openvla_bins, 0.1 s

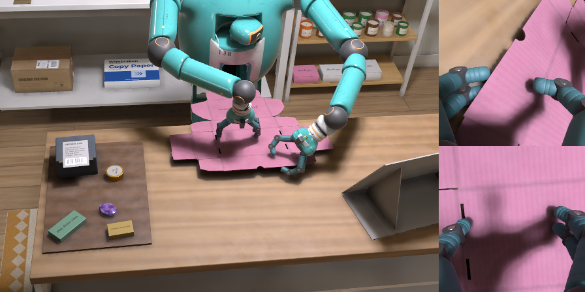R 61 -43 2049, -6 51 86, 99 -7 11, 106, tips 0 -62 146, 12 60 147, -12 61 146. L 183 54 1963, -75 59 30, -53 -80 28, 47, tips 0 33 129, 12 -32 130, -12 -32 130. Base. Camera 1373, 5 -74 -67

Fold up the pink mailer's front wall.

128 135 132 128 128 128 215 128 128 128 128 128 128 128 128 128 128 124 129 125 136 128 95 128 128 128 128 128 128 128 128 128 128 128 128
